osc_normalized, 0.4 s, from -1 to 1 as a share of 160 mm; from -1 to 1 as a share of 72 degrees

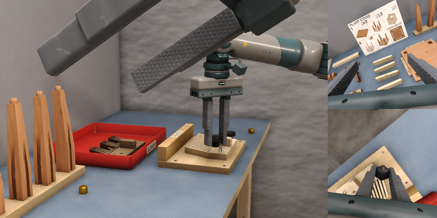R 669 -220 76, 0 1 -100, 55 84 1, 32. L 436 508 351, 81 20 -55, 8 -97 -24, 128. Base. Camera 185 825 397, 51 -83 -20, -85 -52 0

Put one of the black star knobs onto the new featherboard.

[0.008, -0.170, -0.019, 0.000, 0.002, 0.534, 1.00, 0.000, 0.000, 0.000, 0.000, 0.000, 0.000, -1.00, 0.000, 0.000, 0.000]
